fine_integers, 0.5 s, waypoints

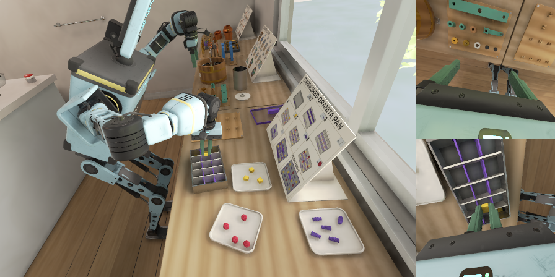R 452 -258 82, -15 -3 -99, -98 -12 16, 16. L 391 302 257, 1 0 -100, 0 -100 0, 110. Base. Camera 565 -932 659, -11 79 -60, 99 4 -13
45192,-25767,8173,22638,-19938,-1500,1564,39093,30173,25687,-31399,-4,-127,11000,0,0,0

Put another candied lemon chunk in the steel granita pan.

44595,-25154,7016,22816,-19616,-1711,1290,39125,30132,25681,-31397,-3,-128,11000,1,-7,-1
